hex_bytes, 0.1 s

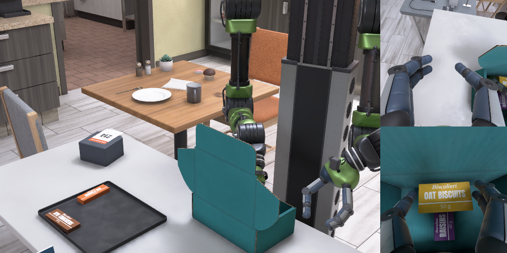R 106 765 1131, -51 76 -40, -68 -7 73, 111, tips 0 -63 146, 12 66 147, -12 64 146. L 296 646 940, -49 69 -53, -74 0 68, 44, tips 0 31 145, 12 -30 147, -12 -30 147. Base. Camera 825, 0 40 92, 100 1 0

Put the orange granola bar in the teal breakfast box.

800800800800800800207800800800800800800800800800800800800800800800A5F800800800800800800800800800800800800
